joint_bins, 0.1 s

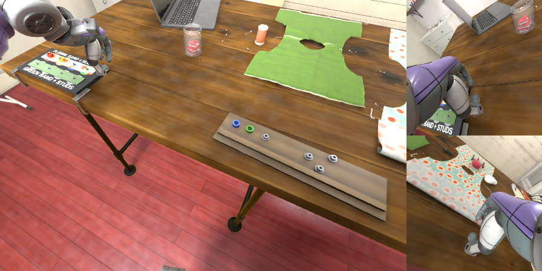R joints 144 127 -93 120 -103 72 -167, 297 -550 81, 0 -1 -100, 93 -36 0, 19, tips 17 23 106, 17 71 108, 6 43 74, -10 40 66. L joints 117 74 -85 110 56 -66 56, 558 351 51, 5 2 -100, -97 -23 -5, 12, tips 17 -28 106, 17 -66 107, 6 -44 74, -10 -40 66. Torso joints 336. Base. Head 11 55. Camera 182 14 355, 56 11 -82, 20 -98 0

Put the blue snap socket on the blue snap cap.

128 128 128 128 128 128 128 51 128 128 128 128 128 128 128 128 128 128 128 128 127 120 129 139 120 112 149 32 128 128 128 128 128 128 128 128 128 128 128 128 128 128 128 128 128 128
